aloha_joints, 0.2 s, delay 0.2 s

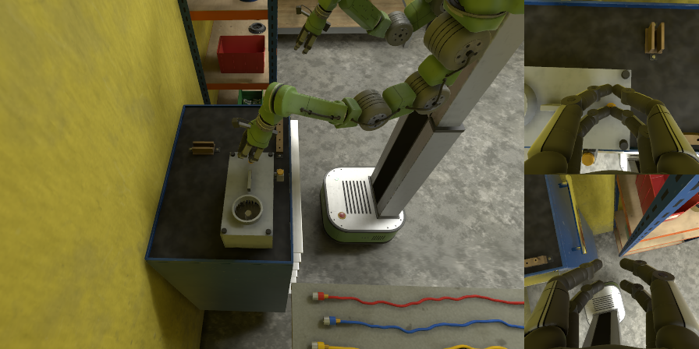R joints -6 -56 93 92 122 135 -126, 427 -198 182, 40 -9 -91, -21 -98 0, 24, tips 18 -20 147, 18 20 147, -18 20 146, -18 -20 147. L joints 15 3 65 51 148 115 -142, 631 319 143, 43 1 -90, -1 -100 -2, 0, tips 18 7 146, 18 -6 146, -18 -8 145, -18 5 144. Torso joints 826. Base. Camera 542 920 926, 4 -55 -83, -100 -2 -3
[0.267, 0.052, 1.126, 0.895, 2.579, 2.011, -2.485, 0.00, 0.018, 0.007, 0.146, 0.018, -0.006, 0.146, -0.018, -0.008, 0.145, -0.018, 0.005, 0.144, -0.098, -0.974, 1.631, 1.598, 2.130, 2.354, -2.206, 0.19, 0.018, -0.020, 0.147, 0.018, 0.020, 0.147, -0.018, 0.020, 0.146, -0.018, -0.020, 0.147, 0.826, 0.000, 0.000, 0.000]

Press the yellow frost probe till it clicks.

[0.277, 0.028, 1.211, 0.902, 2.514, 2.128, -2.509, 0.22, 0.018, 0.022, 0.146, 0.018, -0.022, 0.146, -0.018, -0.023, 0.147, -0.018, 0.023, 0.146, -0.096, -0.985, 1.635, 1.609, 2.127, 2.358, -2.210, 0.18, 0.018, -0.020, 0.147, 0.018, 0.020, 0.147, -0.018, 0.020, 0.147, -0.018, -0.020, 0.147, 0.825, 0.000, 0.000, 0.000]
